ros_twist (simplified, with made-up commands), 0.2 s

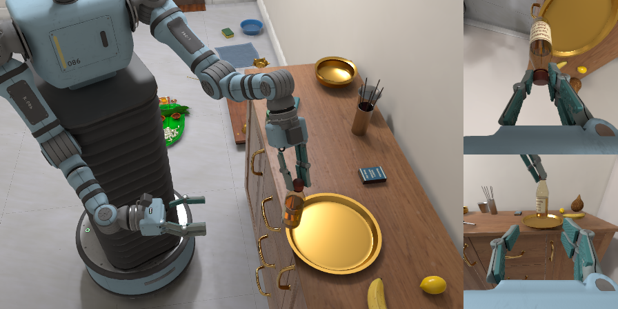R 534 76 117, 47 88 0, 88 -47 0, 76. L 642 285 231, 56 -8 -83, 13 99 -1, 26. Camera 1111 -182 1022, -58 35 -74, 52 85 0

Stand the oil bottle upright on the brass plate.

right_twist: {linear: {x: 0.000, y: 0.000, z: 0.000}, angular: {x: 0.00, y: 0.00, z: 0.00}}
right_gripper: {position: 0.076}
left_twist: {linear: {x: 0.043, y: 0.211, z: -0.010}, angular: {x: -0.01, y: 0.02, z: 0.73}}
left_gripper: {position: 0.020}
